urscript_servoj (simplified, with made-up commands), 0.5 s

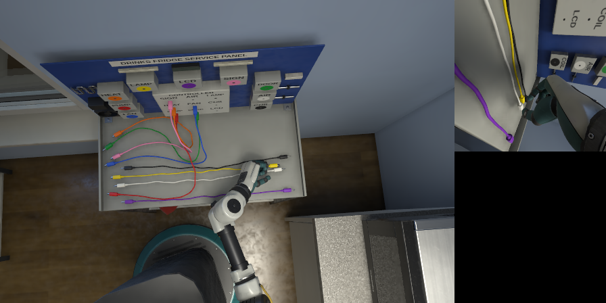R joints -16 17 102 -43 -62 13, 336 -460 37, -14 -77 -62, 98 -17 0, 10, tips 15 29 124, 15 66 126, 7 44 74, -10 40 66, -22 39 60. Torso joints 440. Base. Camera 236 -290 1270, 17 -6 -98, -32 -95 0
servoj([-0.2754, 0.2884, 1.7802, -0.7485, -1.0742, 0.2338])
rq_move(227)
set_thumb([0.015, 0.029, 0.124])
set_index([0.015, 0.066, 0.126])
set_middle([0.007, 0.044, 0.074])
set_ring([-0.010, 0.040, 0.066])
set_little([-0.022, 0.039, 0.060])
set_torso([0.440])
set_base([0.000, 0.000, 0.0000])

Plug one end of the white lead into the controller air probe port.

servoj([-0.2686, 0.2646, 1.6906, -0.8094, -1.0202, 0.2994])
set_ring([-0.010, 0.040, 0.065])
set_little([-0.021, 0.039, 0.059])
set_base([0.000, 0.000, -0.0002])
